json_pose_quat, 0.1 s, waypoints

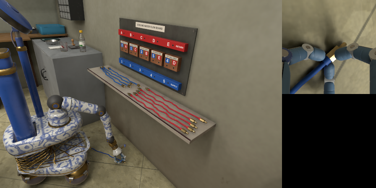R 499 -189 7, 27 -46 -85, -53 -80 26, 19, tips 0 -15 132, 16 9 132, -15 9 133. Base. Camera 2 -1203 1314, 49 74 -46, 85 -53 4
{"arm": {"position": [0.499, -0.189, 0.007], "rotation": [0.193, 0.930, -0.247, 0.194], "gripper": 0.019, "thumb": [0.000, -0.015, 0.132], "index": [0.016, 0.009, 0.132], "middle": [-0.015, 0.009, 0.133]}, "base": [0.000, 0.000, 0.000]}

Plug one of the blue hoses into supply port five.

{"arm": {"position": [0.499, -0.188, 0.001], "rotation": [0.189, 0.931, -0.247, 0.191], "thumb": [0.000, -0.012, 0.132], "index": [0.017, 0.010, 0.133], "middle": [-0.017, 0.010, 0.133]}}
